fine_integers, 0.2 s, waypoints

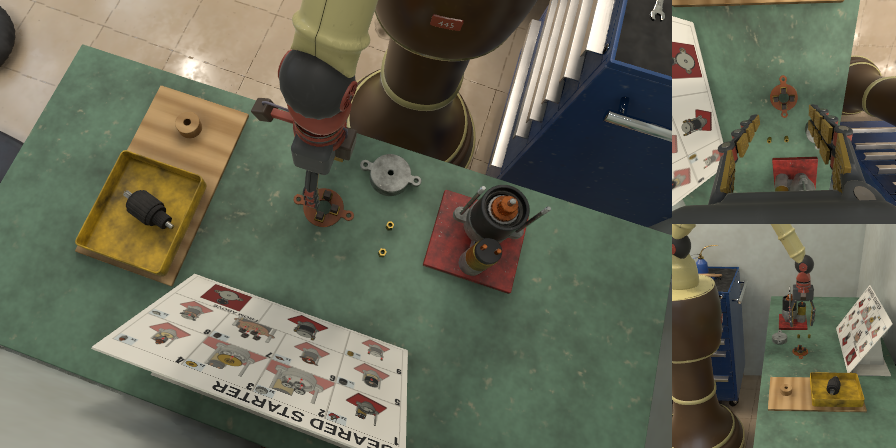R 588 -154 1009, 0 1 -100, -100 9 0, 80. Base. Camera 871 -75 1741, -27 -5 -96, -23 97 1
58768,-15398,100857,-21217,23135,104,7974,0,0,0

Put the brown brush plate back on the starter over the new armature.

58830,-15396,95062,-21250,23279,-213,7974,56,0,-1
